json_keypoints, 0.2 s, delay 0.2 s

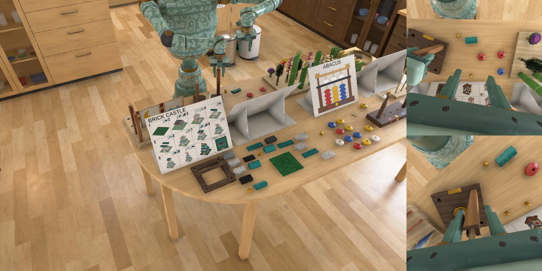R 392 112 197, 0 -1 -100, 18 98 -1, 40. L 374 277 330, -1 1 -100, 1 100 1, 50. Base. Camera 1932 -337 1209, -71 16 -69, 24 97 -2
{"right": {"points": [391.5, 113.5, 316.6, 386.5, 82.5, 196.9, 397.3, 141.9, 196.3]}, "left": {"points": [374.5, 276.2, 450.2, 373.7, 312.0, 330.5, 373.3, 242.3, 330.0]}, "base": [0.0, 0.0, 0.000]}

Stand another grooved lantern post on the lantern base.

{"right": {"points": [391.4, 112.9, 319.2, 386.4, 81.8, 199.5, 397.2, 141.2, 198.9]}, "base": [0.1, 0.1, 0.000]}
